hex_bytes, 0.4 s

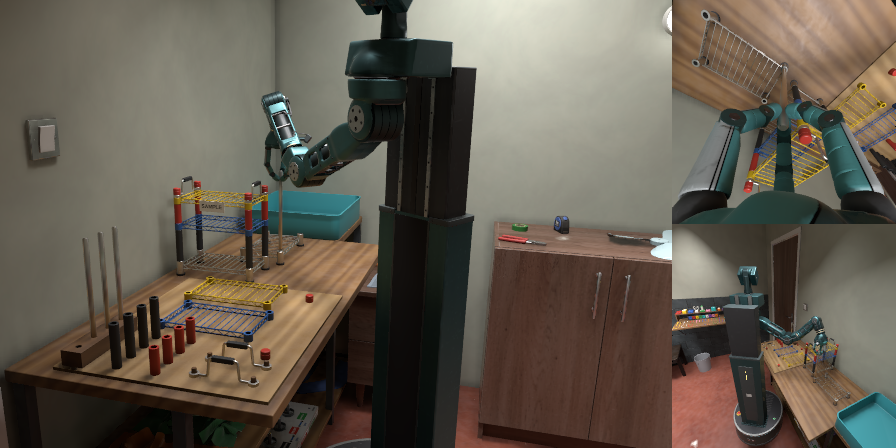R -172 308 1832, 0 100 0, -17 0 -99, 5, tips 0 -12 152, 9 5 152, -9 5 152. Base. Camera 603, 0 24 97, 100 -2 0

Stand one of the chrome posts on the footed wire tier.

808802884800800800E87800800800800800800800800800800800800
